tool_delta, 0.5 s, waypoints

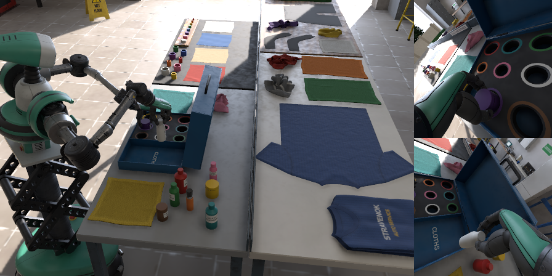R -198 930 1425, 0 100 0, 80 1 60, 16, tips 15 29 125, 24 62 126, 7 59 125, -10 43 56, -22 42 51. L -320 1140 1733, 2 100 2, -73 3 -68, 44, tips 14 -15 125, 23 -74 126, 6 -74 125, -10 -43 55, -22 -42 51. Base. Camera 2002, 0 58 81, 100 0 0

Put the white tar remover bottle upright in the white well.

R500501500500500500484t503517495i496485494m500497499r500500500l501500500 L500501501500500500506t500503500i500497500m500497500r500500500l501501501 B500500500
